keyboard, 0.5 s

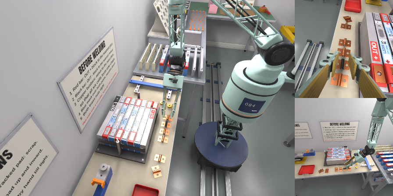R 126 814 693, -17 72 -68, -97 0 24, 32. Camera 904, 0 70 72, 100 0 0

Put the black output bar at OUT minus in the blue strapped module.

> f24
